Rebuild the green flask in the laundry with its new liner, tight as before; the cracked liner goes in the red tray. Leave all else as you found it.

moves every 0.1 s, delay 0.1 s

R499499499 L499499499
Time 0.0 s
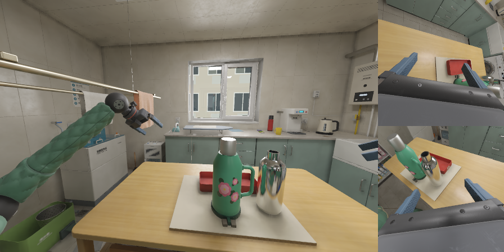C508 R626531341448556564577499563110e688598237 L450528420552564556585460466110e343576336 E507508

B496499500
B485496500
B471492500
B458488500
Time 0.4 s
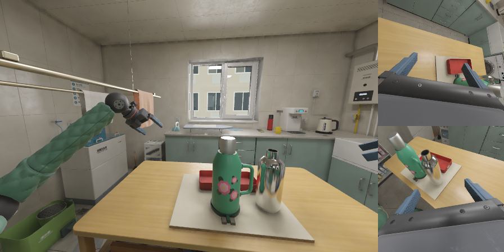C509 R626531341448557564577500563110e688598236 L450529419552564556585460466110e343576336 E507508

R500496493 B450485501
B445484501
B443484500
B449485500
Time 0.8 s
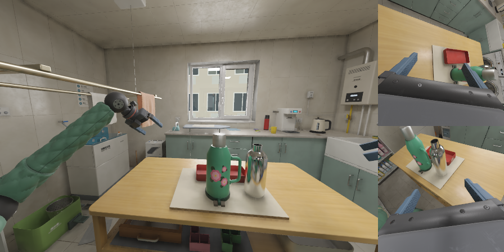C508 R625530341448556564577499563110e688599240 L450527419552564556585461466110e342576339 E507508

B456487500
B469491500
B482495500
hold
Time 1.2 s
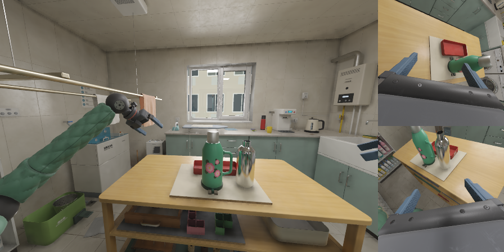C508 R625531342448556564577499563110e688598239 L450528421552564556585461466110e343576339 E507508

hold
hold
hold
hold
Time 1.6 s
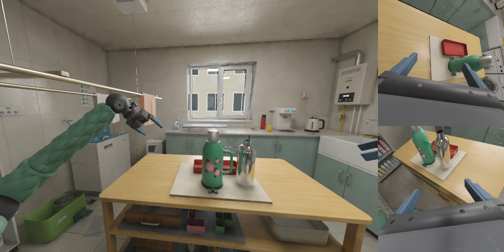C508 R626531342448557564577500563110e689598236 L450529420552564556585460466110e343576336 E507508

hold
hold
hold
L499499499
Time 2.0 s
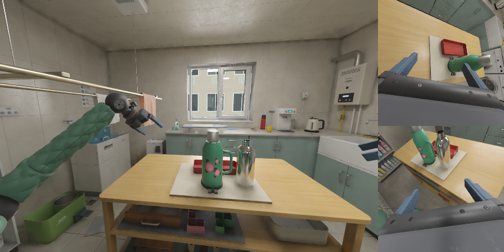C508 R626531341448556564577499563110e688598237 L450528420552564556585460466110e343576336 E507508

R499499498
Re498501501 Le501499500
hold
Re497500501 L498499499e498496497
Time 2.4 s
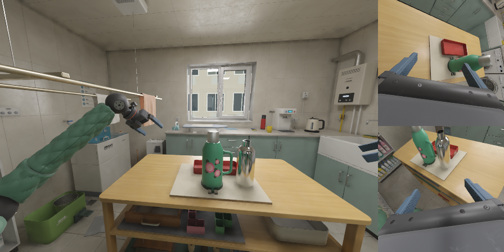C508 R626532341448556564577499563110e688600237 L450529420552564556585460466110e343577336 E507508

Re496501501 Le498496497
Re495500501 Le498494497
Re494502501 Le498494496
Re494501500 L499500499e497493496
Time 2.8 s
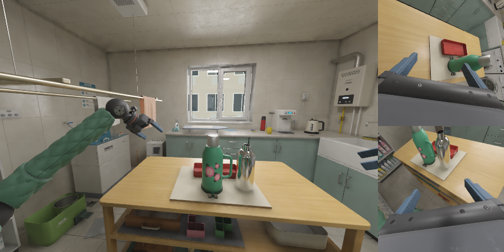C508 R626538341448556564577499563110e686607237 L450535420552564556585460466110e341580334 E507508

Re493500500 Le497492495
Re493500499 Le497491494
Re492500499 Le496490494
Re492499498 Le497490494
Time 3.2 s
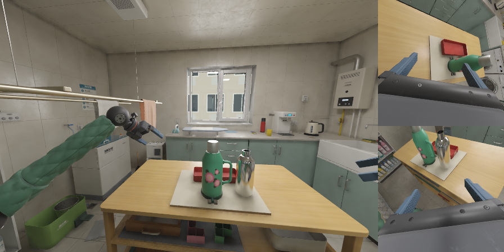C508 R626546341448556564577499563110e683616237 L450543420552564556585460466110e339584331 E507508

Re492498497 Le497490494
Re491498496 Le497490494
Re490498496 Le497489494
Re490497496 Le497488494
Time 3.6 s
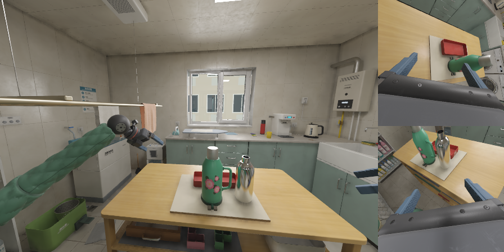C508 R626555341448556564577499563110e679625235 L450553420552564556585460466110e337588328 E507508

Re490497495 Le497488494
Re490496495 Le498488494
Re491496495 Le498489495
Re492495495 Le499490496
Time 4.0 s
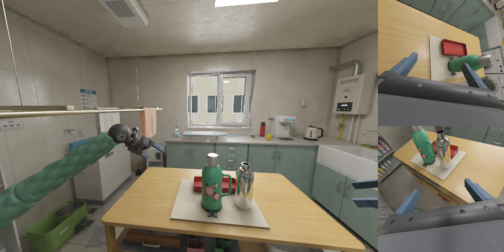C508 R626565341448556564577499563110e675634233 L450562420552564556585460466110e335592324 E507508

Re493495496 Le499491497
Re494495496 L499498499e500492498
Re495496497 Le501493499
R499498499e496496498 Le501495499
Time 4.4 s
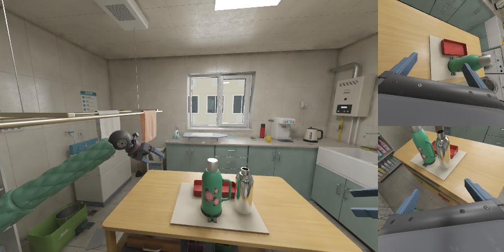C508 R626572341448556564577499563110e671640230 L450569420552564556585460466110e333593321 E507508

Re497496499
hold
Re499497501 Le502500502
hold
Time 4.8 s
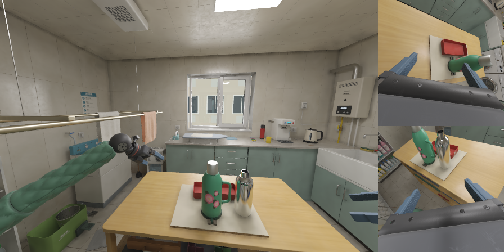C508 R626575341448556564577499563110e669642229 L450572420552564556585460466110e332594320 E507508

hold
hold
hold
hold
E493513
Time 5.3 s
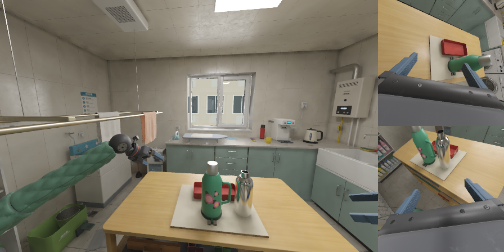C508 R626575341448556564577499563110e669642229 L450573420552564556585460466110e332594320 E507508

E478539
E461570
E449591
E448592
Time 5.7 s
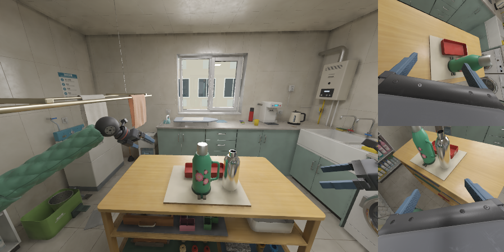C518 R614572353442556559571499571110e668639246 L431569414546564561588460475110e324591303 E502518

E461570
hold
hold
hold
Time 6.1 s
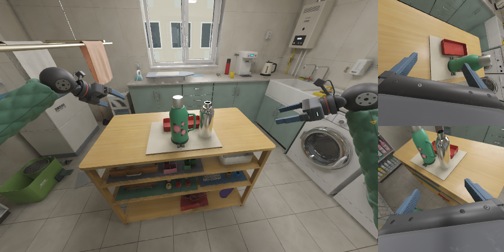C534 R593566372433556549558499581110e663633275 L403563403536564568591460489110e315585276 E492534

hold
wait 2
R498498499500500500472
R492498501500501500500
R484497504500502500500
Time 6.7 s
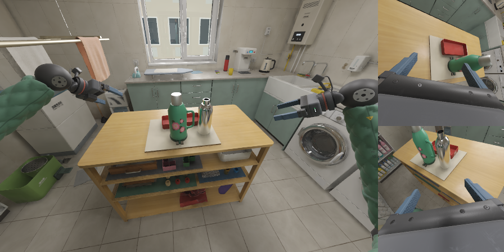C535 R591566373433556548558499581110e663633276 L402563403536564568591460490110e314585275 E492535

R472497509500503500500
R462496513500504500500
R454496515501505500500e501482529
R451495516501506500500e497483535
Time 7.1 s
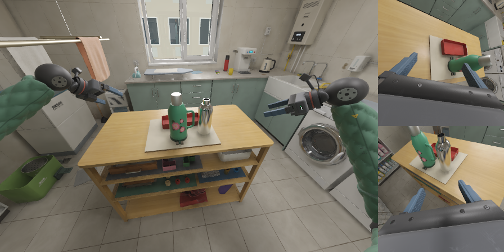C535 R581565377435557551561500579082e664628281 L402563403536564568591460490110e314585275 E492535

R450495517500506500500e493484541
R450495517500506500500e487486545
R449496517500506501500e478492549
R450495516501505501500e470498551
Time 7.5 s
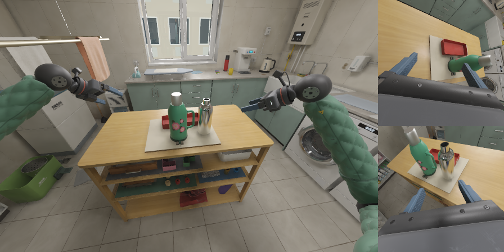C535 R560564385440557556568499573082e662621297 L402563403536564568591460490110e314585275 E492535

R450495516501505500500e464502553
R450495517500506500500e458502554
R450495517500506501500e455503550
R451496516500505501500e452504546
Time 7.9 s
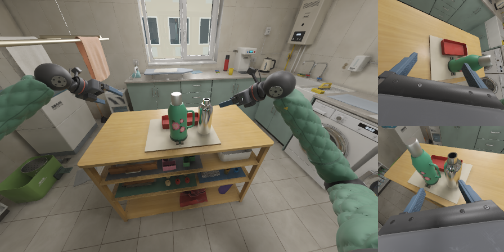C535 R539563392445557561574500567082e649620318 L402563402536564568591460490110e315584275 E492535

R451496516500505500500
R451495516501506500500
R450495517501506500500
R452496516500505501500
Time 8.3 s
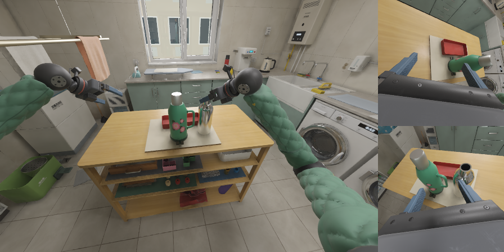C535 R517562400450557565579500561082e629619337 L402563402536564568591460490110e315584275 E492535

R455496515500505501500
R459496514500505500500
R470497510500504500500
R480497506
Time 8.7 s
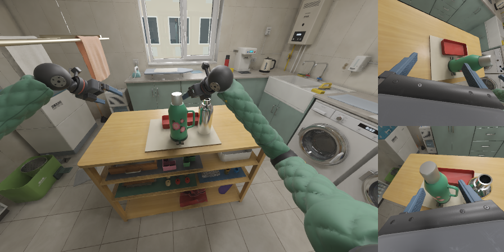C535 R498561407455557569584500555082e610617350 L402563402536564568591460490110e315584274 E492535

R492498502
R499498500
hold
hold
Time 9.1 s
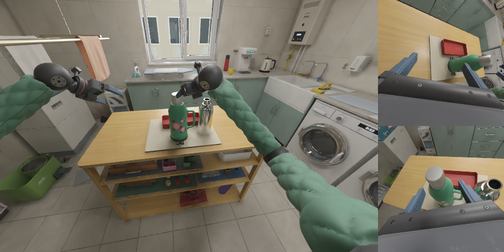C535 R492560409456557570584500554082e605617353 L402563402536564568591460490110e315584275 E492535

R501499499500501500500
hold
R497500501
R491502504e488505502
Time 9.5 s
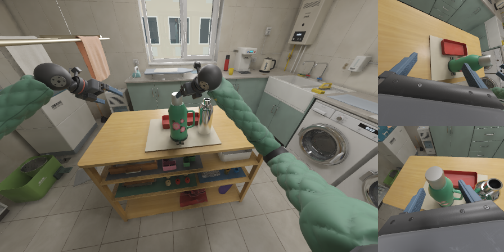C535 R492560409457557570585500553082e604617353 L402563402536564568591460490110e315584274 E492535

R485504507e484507503
R483506507501500500500
R486506508
R490506509
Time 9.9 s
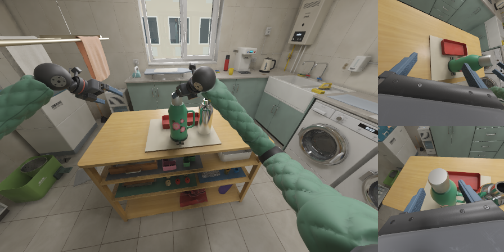C535 R486563412457556570585500553082e599618354 L402563402536564568591460490110e315584274 E492535

R491510514
R489514519
R488516521
R490513517
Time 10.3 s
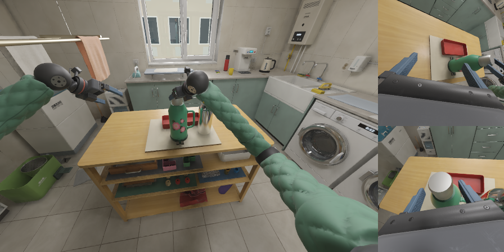C535 R481568418457556570585500553082e596620355 L402563402536564568591460490110e315584275 E492535

R493509511
R497504506
R499501503
hold
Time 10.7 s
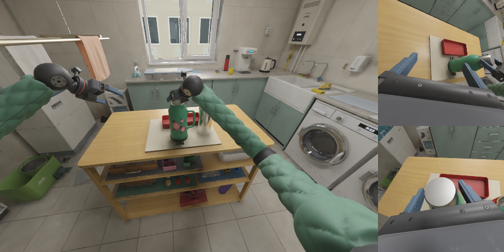C535 R478573424457556570585500553082e594621354 L402563402536564568591460490110e315584274 E492535

hold
R502498499500500501474
hold
hold
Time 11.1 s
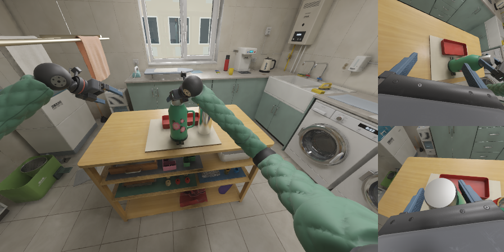C535 R477573424456556570585500553080e593621354 L402563402536564568591460490110e315584274 E492535

hold
R501497499 L503498499500500500460
R501490499 L509498500502502501460
R501480499 L517498501503505502460
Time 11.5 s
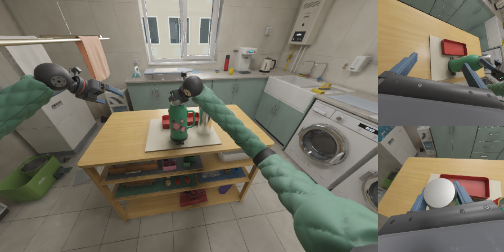C535 R477573424456556570585500553060e593621354 L402563402536564568591460490110e315584275 E492535

R502467499 L529498503505508503473
R505459499 L540497505508511503500
R520461502 L547497506509513504500
R536470504500501500500e515487502 L551497506510514505500
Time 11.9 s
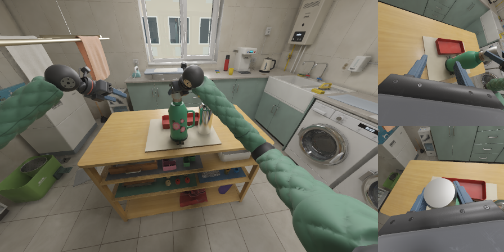C535 R478561424456556570585500553060e591614359 L413563403541560568591465477066e319587281 E492535

R550484506500502500500e527497493 L553497506510514505500
R555492507500502500500e534501487 L554498505510515505500
R556497508500502500500e537503484 L553497505510515504500
R556498508500502500500e536502483 L552498505510515504500
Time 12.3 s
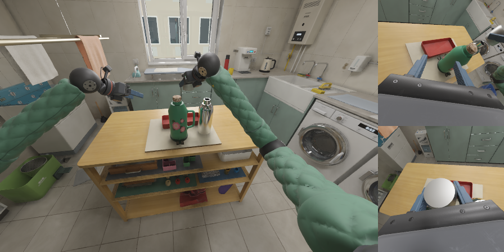C535 R496553427458556571586500551060e602611356 L435562406551554567586476454066e327591293 E492535

R555500508500503500500 L551498506510515504500
R555503508500503500500 L549498506510514505500
R554509508501503500500 L547499505509513504500
R552514507501503500500 L543498503508512504500
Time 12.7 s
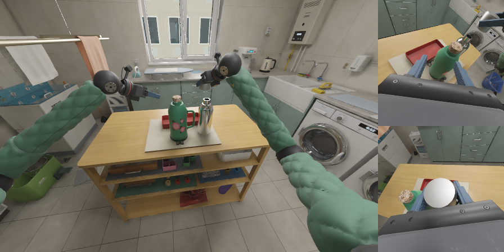C535 R519554431460556573588500548060e619611348 L456562409562549562574490434066e336595305 E492535

R549522507500503500500 L534498502506510503500
R545528506500503500500e526517470 L521498501504507502500
R538536505500503499500 L510499500
R531542504500503499500 L502498499501501500500
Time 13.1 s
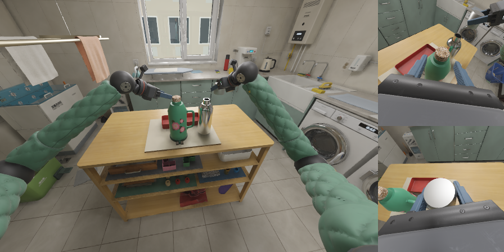C535 R540563434463556574590500544060e633616335 L470562411568547557564500423066e343596313 E492535

R523546503500503500500
R518549502
R513551501500502500500
R511552501500503500500
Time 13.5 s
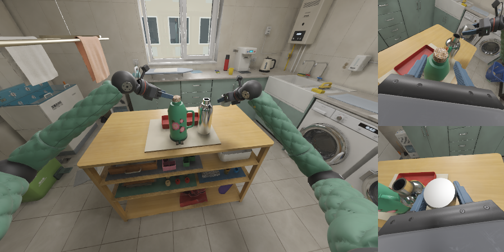C535 R551583436466556575591500541060e642624321 L471562411568546556563500423066e344596314 E492535

R509553501500503500500
R509553501
R509553500500502499500
R508553500500503500500
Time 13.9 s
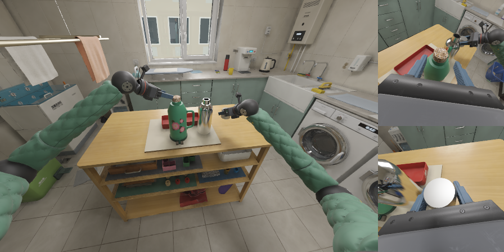C535 R556606437468556577592500538060e645632309 L471562411568546556563500423066e344596314 E492535

R506551500
R505547500
R503538499500501499500
R501527499
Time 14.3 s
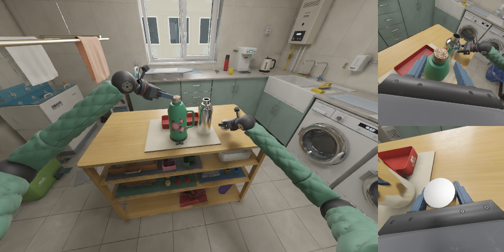C535 R559629438470556577593500536060e645640299 L471562411568546556563500423066e344596314 E492535

R500516499
R500508499
R499502499
hold
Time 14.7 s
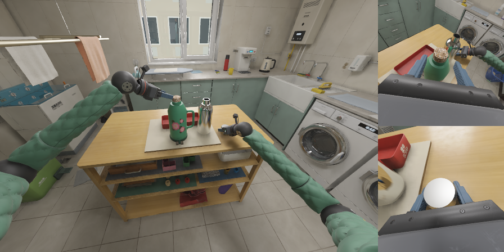C535 R559638438471556578594500535059e644643296 L471562411568546556563500423066e344596314 E492535

hold
hold
hold
hold
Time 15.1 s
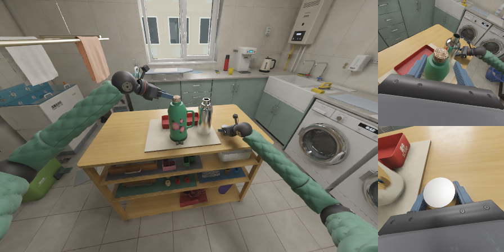C535 R559638438471556578594500535059e644643296 L471562411568546556563500423066e344596314 E492535

R499496498 L499498497
R499496497
hold
L499498498
hold
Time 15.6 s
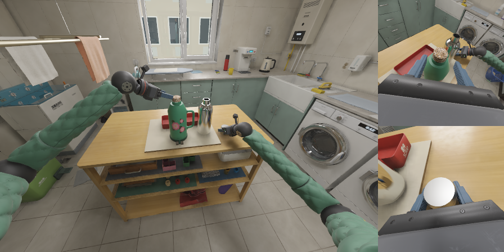C535 R559637438471556578594500535059e644643296 L471562411568546556563500423066e344596314 E492535

R500498499500500500523
hold
hold
hold
hold
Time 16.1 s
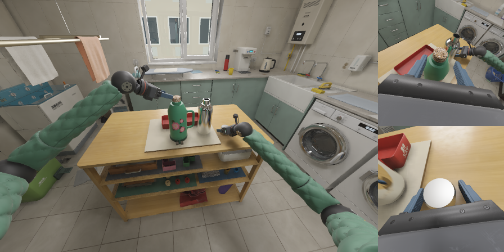C535 R559637438471556577594500535082e645643296 L471562411568546556563500423066e344596314 E492535

R501495494
R503490487
R507482477
R509474468501500500528
R500464467502498501500
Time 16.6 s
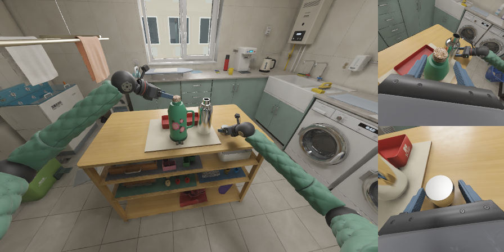C535 R561634433471556577594500535082e648641293 L471562411568546556563500423066e344596314 E492535

R486458473502496502500
R474454479502495502500
R468453484503494502500
R465453485504493502500
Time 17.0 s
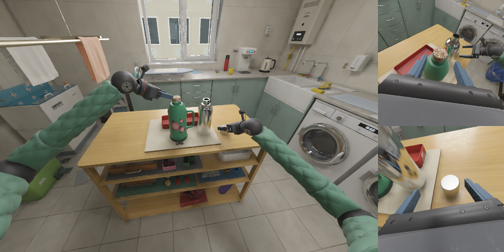C535 R557618421467553578592501539110e652637292 L470562411568546556563500423066e343596314 E492535

R465452485504493502500
R466453485503493502500
R465452485503493502500
R462456486504494502500
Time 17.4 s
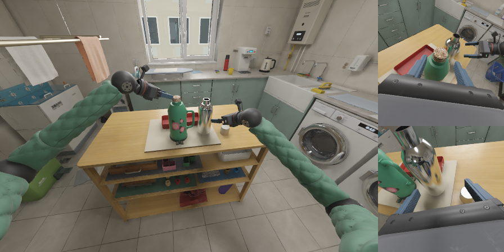C535 R543598415458548577588501548110e648635302 L471562411568546556563500423066e344596314 E492535

R458459487504494503500
R453465488504493503500
R448470490504492502500
R445479493504493502500
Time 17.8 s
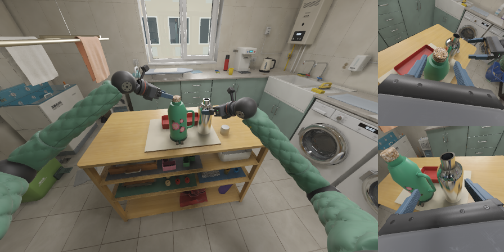C535 R525582410449543575583501556110e637635316 L471562411568546556563500423066e344596314 E492535

R443486494504493502500
R443492496504493502500 L503501501
R444494499504494503500e457508523 L508504506
R449501509503496502500 L516509512
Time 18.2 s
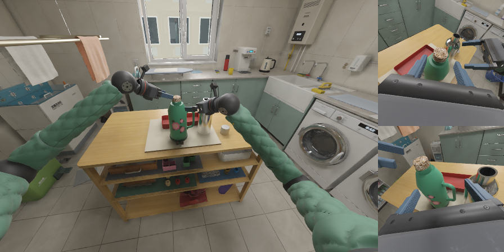C535 R502576408441537571577500564110e620637329 L471562411569546556563500423066e344596314 E492535

R456509521501497501500 L522513516
R467511525 L522513517
R476510522 L519511514
R487506514 L512506508
